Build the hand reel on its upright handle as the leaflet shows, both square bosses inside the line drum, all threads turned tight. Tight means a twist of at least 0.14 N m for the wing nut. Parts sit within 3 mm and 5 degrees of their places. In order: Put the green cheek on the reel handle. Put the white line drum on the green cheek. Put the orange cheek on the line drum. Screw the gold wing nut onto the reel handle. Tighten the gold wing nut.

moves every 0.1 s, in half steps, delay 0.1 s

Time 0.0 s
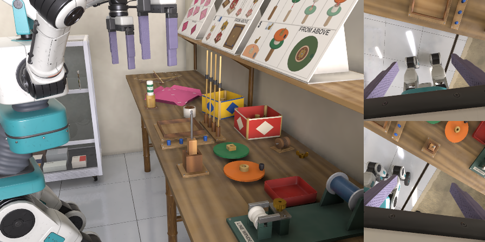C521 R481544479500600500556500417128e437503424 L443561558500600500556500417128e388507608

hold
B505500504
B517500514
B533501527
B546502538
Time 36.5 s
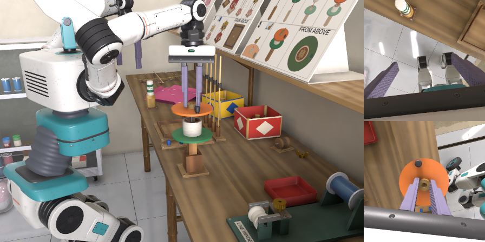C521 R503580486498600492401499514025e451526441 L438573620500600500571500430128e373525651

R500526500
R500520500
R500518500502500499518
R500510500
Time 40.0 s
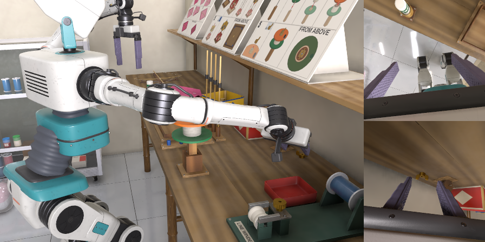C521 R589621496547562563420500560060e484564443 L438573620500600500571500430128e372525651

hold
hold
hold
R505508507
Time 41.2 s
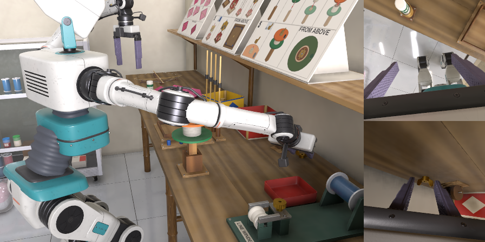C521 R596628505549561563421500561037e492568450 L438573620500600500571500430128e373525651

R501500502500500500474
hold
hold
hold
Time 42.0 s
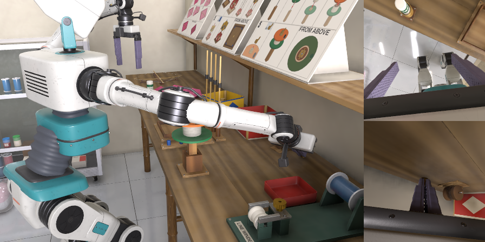C521 R597629505549561563421500561006e492568450 L438573620500600500571500430128e373525651

R500500500500500500540
R499500498500500500521
hold
R500500500
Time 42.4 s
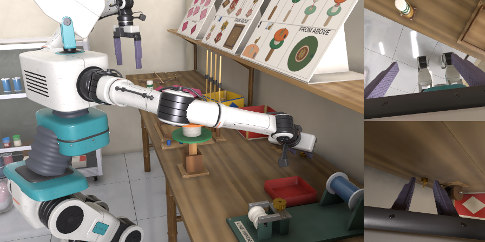C521 R597628505549561563421500561043e492568450 L438573620500600500571500430128e373525651

hold
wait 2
R499498498
R495494493
R489486487
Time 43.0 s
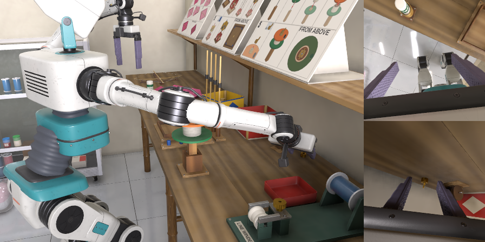C521 R596628505549561563421500561060e492568450 L438573620500600500571500430128e373525651

R485480480
R481476475
R480476473
R482480479
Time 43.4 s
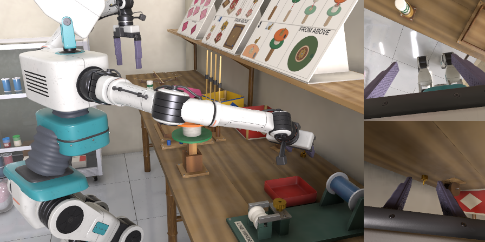C521 R593624501549561563421500561060e488566446 L438573620500600500571500430128e373525651

R488484485
R493490492
hold
hold
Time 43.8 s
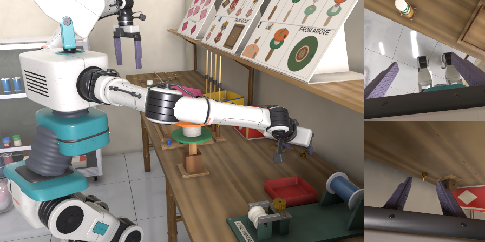C521 R591621497549561563421500561060e485564443 L438573620500600500571500430128e373525651

hold
R503502503500500500480
R508502506
R508502506
R506502506
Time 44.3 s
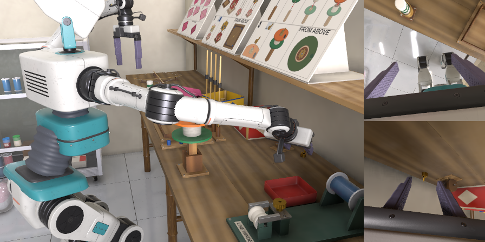C521 R591621498549561563421500561060e486565444 L438573620500600500571500430128e373525651

R505500502
hold
hold
hold
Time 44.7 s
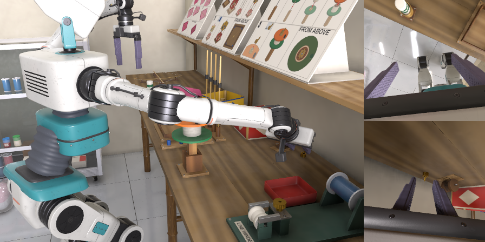C521 R592621498549561563421500561040e487565445 L438573620500600500571500430128e373525651

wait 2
R505506509
R512516515500498500500
R517524524
R520528527
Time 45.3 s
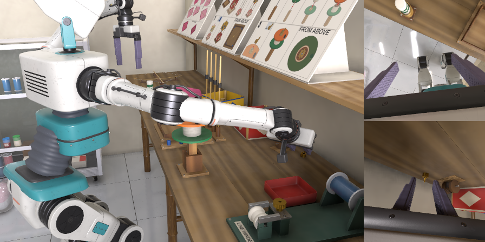C521 R594623500548561563420500560040e488566446 L438573620500600500571500430128e373525651

R518526528
R516522522499500498460
R511514513
R506506506
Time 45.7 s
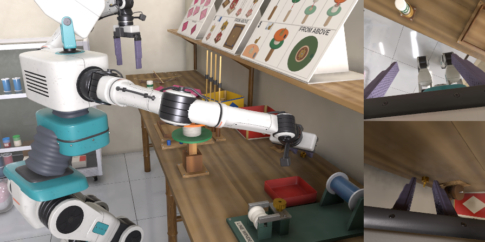C521 R598629506548560563420501560036e494568451 L438573620500600500571500430128e373525651

hold
hold
hold
hold
hold
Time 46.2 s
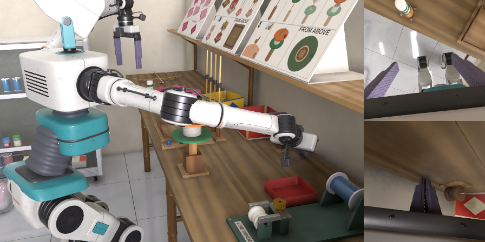C521 R598629506548560563420501560003e494569452 L438573620500600500571500430128e373525651

R500500500500500500537
hold
hold
hold
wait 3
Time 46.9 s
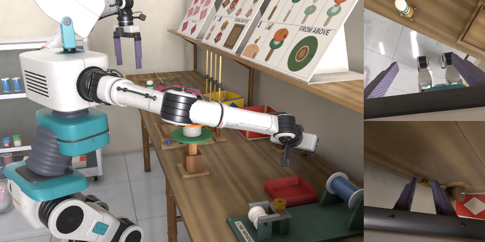C521 R598629506548560563420501560040e494569452 L438573620500600500571500430128e373525651

hold
R497498497
R494494494
R491486486
R485480480
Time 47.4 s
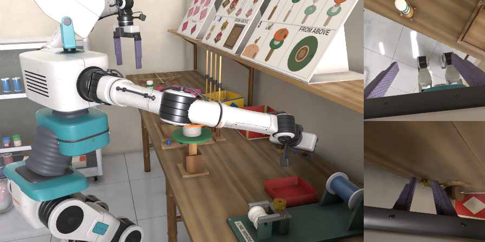C521 R597628505548560563420501560040e493568451 L438573620500600500571500430128e373525651

R481476475
R481474475
R484478478
R488486485
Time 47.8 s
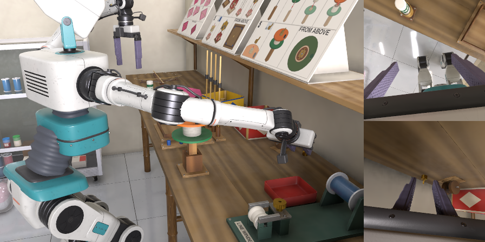C521 R593622500549560563420501560040e488565446 L438573620500600500571500430128e373525651

R493492492
hold
hold
hold
R506500504
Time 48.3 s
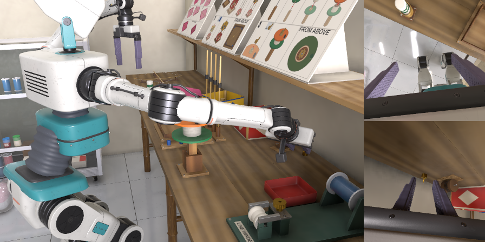C521 R592621498548560563420501560040e487565445 L438573620500600500571500430128e373525651

R511500509500498500500
R513500512500496500500
R512498511500496500500
hold
